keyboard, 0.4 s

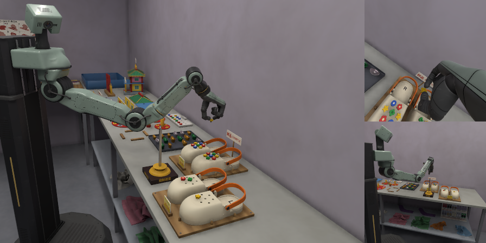R 166 443 1315, 0 100 1, 91 0 41, 5, tips 22 38 129, 25 71 131, 8 53 78, -14 51 69. Base. Camera 667, 1 33 95, 100 -4 0

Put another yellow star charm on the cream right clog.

> a20 f1 s93 x5
